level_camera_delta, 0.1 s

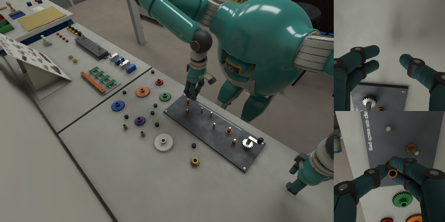R 61 551 499, -8 99 -7, -70 -11 -71, 2, tips 0 -10 146, 12 8 147, -12 10 147. L 323 568 149, 4 100 4, -70 6 -71, 27, tips 0 23 146, 12 -21 147, -12 -22 147. Base. Camera 639, -8 79 61, 99 10 0

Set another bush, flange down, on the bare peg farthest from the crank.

R524504475499500500498t500504499i500498499m500497499 L500500500500500500501t500500500i500499500m500499500 B500500500
